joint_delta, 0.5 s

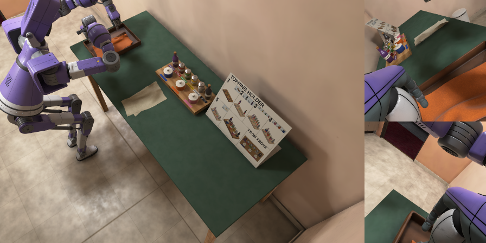R joints 118 21 -74 112 89 -68 -1, 409 103 110, 0 0 -100, 0 100 0, 11, tips 15 28 125, 15 65 125, 6 43 74, -10 40 66. L joints 117 31 -65 66 106 -85 -55, 609 102 111, 0 -1 -100, 0 100 -1, 16, tips 15 -25 125, 15 -69 125, 6 -43 74, -10 -40 66. Torso joints 275. Base. Camera 53 -1391 1367, 31 42 -85, 79 -61 -1

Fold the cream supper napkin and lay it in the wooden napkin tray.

R500502501500501500498499t500500500i500501500m500500499r500500500 L500499500500499500501499t500500500i499500500m500500499r500501500 B498466500
